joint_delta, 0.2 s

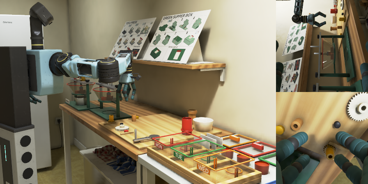R joints 132 97 -124 129 -88 98 26, 342 -366 157, 1 1 -100, -99 -13 -1, 36, tips 18 -26 131, 19 26 131, -19 26 131, -19 -26 131. L joints 72 129 -128 130 -13 76 40, 164 235 155, 21 -98 3, 3 -3 -100, 112, tips 19 66 131, 19 -66 131, -19 -66 131, -19 66 131. Torso joints 717. Base. Camera -824 -1454 448, 75 65 -16, 65 -76 -1

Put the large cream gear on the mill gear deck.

R390641560543419499204500t500500500i500500500m500500500r500500500 L500501501501500500500500 B500500500
